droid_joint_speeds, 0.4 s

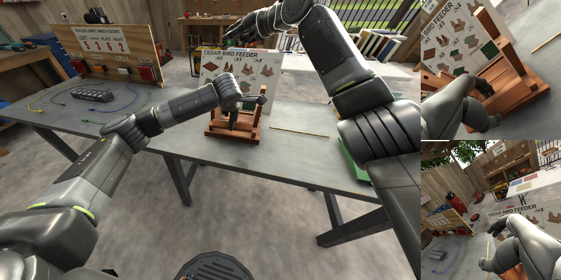R joints 100 -1 -46 43 73 -53 60, 696 123 381, 1 90 -43, 100 -2 0, 54, tips 15 12 125, 24 81 125, 6 81 125, -10 40 66, -22 39 59. L joints 84 23 -69 88 46 -87 57, 607 74 90, -1 0 -100, -100 0 1, 39, tips 16 -20 124, 24 -74 125, 7 -74 126, -10 -43 56, -22 -42 51. Torso joints 230. Base. Head 16 40. Camera 126 24 479, 67 21 -71, 27 -96 -3

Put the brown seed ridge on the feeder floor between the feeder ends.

[0.00, 0.00, 0.00, 0.00, 0.00, 0.00, 0.00, 0.44, 0.000, 0.000, 0.000, 0.000, 0.000, 0.000, 0.000, 0.000, 0.000, 0.000, 0.000, 0.000, 0.000, 0.000, 0.000, 0.02, -0.09, -0.04, -0.23, -0.06, 0.13, -0.16, 0.75, 0.000, 0.000, 0.000, 0.000, 0.000, 0.000, 0.000, 0.000, 0.000, 0.000, 0.000, 0.000, 0.000, 0.000, 0.000, 0.000, 0.000, 0.000, 0.000, 0.00, 0.00]
